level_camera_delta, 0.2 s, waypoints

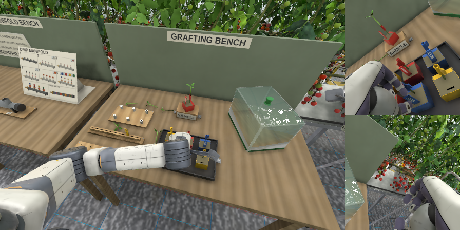R 491 321 306, 27 92 29, 63 -40 67, 16, tips 17 25 107, 17 69 108, 6 43 74, -10 40 66, -22 39 60. L 46 559 352, 2 100 10, -13 10 -99, 3, tips 15 -32 124, 16 -57 124, 7 -43 72, -10 -40 64, -22 -40 56. Base. Head 15 45. Camera 665, 0 71 71, 100 0 0

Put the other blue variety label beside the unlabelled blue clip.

R500501501500500500501t500500500i500500500m500500500r500500500l500500500 L500494500500500500503t499499501i498492502m500500502r500500502l500500502 B500500500
